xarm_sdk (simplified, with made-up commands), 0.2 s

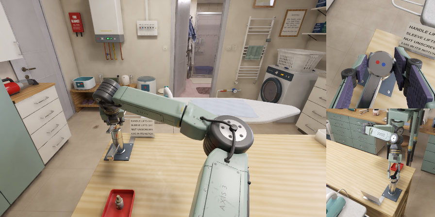R 827 233 186, 59 21 -78, 35 -94 1, 44. Camera 248 2 547, 89 2 -45, 2 -100 0
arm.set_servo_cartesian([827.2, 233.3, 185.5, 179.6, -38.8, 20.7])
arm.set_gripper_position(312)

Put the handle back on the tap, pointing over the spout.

arm.set_servo_cartesian([827.2, 233.4, 180.5, 179.7, -38.8, 20.6])
arm.set_gripper_position(245)
